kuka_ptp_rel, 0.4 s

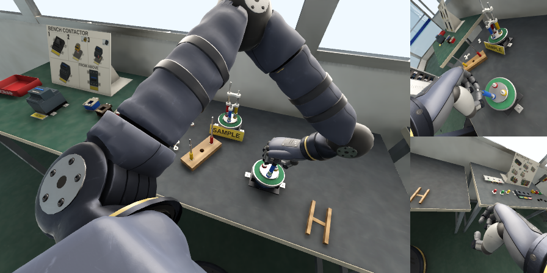R joints 26 132 -48 131 134 -20 -6, 360 -400 241, 0 26 -97, 100 0 0, 11, tips 17 28 106, 18 66 108, 6 43 74, -10 40 66, -21 39 59. L joints 116 12 -133 100 108 -89 171, 471 157 149, 0 0 -100, 17 -99 0, 0, tips 17 -36 106, 19 -56 108, 7 -44 74, -10 -41 66, -22 -39 59. Torso joints 674. Base. Head 50 47. Camera 102 61 605, 44 52 -73, 76 -65 0

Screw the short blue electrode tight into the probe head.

R: PTP_REL {A1 -0.30, A2 -0.05, A3 0.01, A4 0.08, A5 -0.15, A6 0.34, A7 0.08}
R: GRIP(10.9)
L: PTP_REL {A1 -1.33, A2 5.43, A3 4.00, A4 10.11, A5 -17.65, A6 0.06, A7 -11.58}
L: SET_thumb({thumb_x 1.2, thumb_y -11.1, thumb_z -6.6})
L: SET_index({index_x 1.7, index_y 9.2, index_z -6.5})
L: SET_middle({middle_x 0.1, middle_y -0.1, middle_z -4.1})
L: SET_ring({ring_x 0.1, ring_y 0.1, ring_z -5.0})
L: SET_little({little_x 0.7, little_y 0.0, little_z -2.5})
SET_torso({t1 1.4})
